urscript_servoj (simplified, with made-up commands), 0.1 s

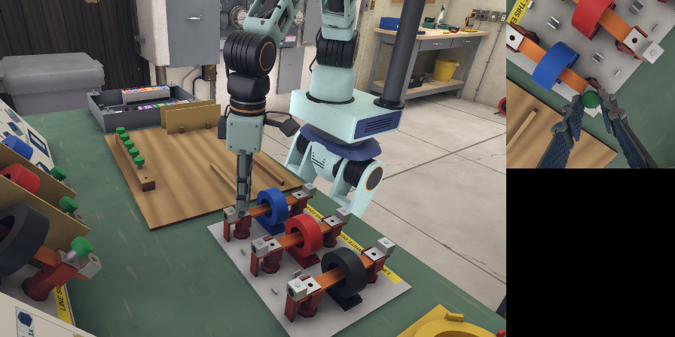R joints -34 37 -9 96 7 48 61, 495 242 103, 0 0 -100, 63 78 0, 25. Torso joints 412. Base. Camera 816 727 491, -50 -72 -48, -83 55 5
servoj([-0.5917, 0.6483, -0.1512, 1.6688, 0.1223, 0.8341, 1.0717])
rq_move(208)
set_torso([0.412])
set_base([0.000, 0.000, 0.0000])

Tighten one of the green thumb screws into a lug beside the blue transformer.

servoj([-0.6796, 0.6617, -0.2722, 1.6687, 0.2226, 0.8423, 1.4967])
rq_move(255)
